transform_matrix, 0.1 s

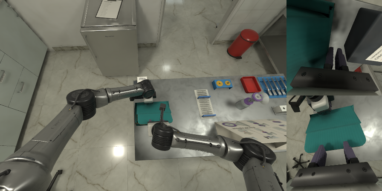R 363 -23 220, 46 12 -88, 27 -96 0, 50. L 539 43 74, 4 -13 -99, 96 27 0, 9. Base. Head 13 66. Camera 218 13 869, 39 9 -91, 22 -98 0
right matrix: 0.849 0.269 0.455 0.363 0.239 -0.963 0.124 -0.023 0.472 0.004 -0.882 0.220; gripper: 0.050
left matrix: -0.263 0.964 0.036 0.539 0.955 0.265 -0.134 0.043 -0.138 -0.001 -0.990 0.074; gripper: 0.009
base: 0.000 0.000 0.000
head: 0.221 1.155

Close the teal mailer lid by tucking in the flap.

right matrix: 0.804 0.269 0.530 0.360 0.226 -0.963 0.146 -0.024 0.550 0.003 -0.835 0.212
left matrix: -0.264 0.964 0.035 0.537 0.954 0.266 -0.134 0.043 -0.139 -0.002 -0.990 0.072; gripper: 0.010
head: 0.219 1.155
